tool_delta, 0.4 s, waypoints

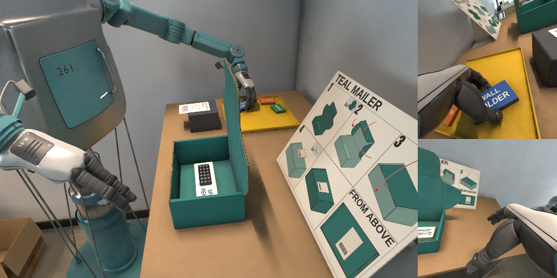R -195 280 332, 26 92 28, 86 -8 -51, 96, tips 15 -12 123, 21 106 124, 4 106 125. L 96 491 1065, -21 96 -20, -60 4 80, 52, tips 15 -10 125, 21 -77 125, 4 -77 125. Base. Camera 512, -5 52 86, 100 9 0

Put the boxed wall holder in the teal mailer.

R500500500t500500500i500500500m500500500 L504498488500500499483t501481497i499511498m500505498 B500500500
